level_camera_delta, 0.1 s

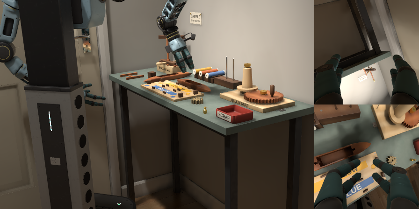R 111 393 1857, 36 90 -23, 10 -28 -95, 26, tips 18 -21 131, 19 21 131, -19 21 131, -19 -21 131. L -342 563 2117, 71 21 67, -58 -36 73, 112, tips 19 66 131, 19 -66 131, -19 -66 131, -19 66 131. Base. Camera 1307, -1 29 96, 100 5 0

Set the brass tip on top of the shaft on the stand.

R506509453501522494499i500500500m500500500r500500500 L500500500
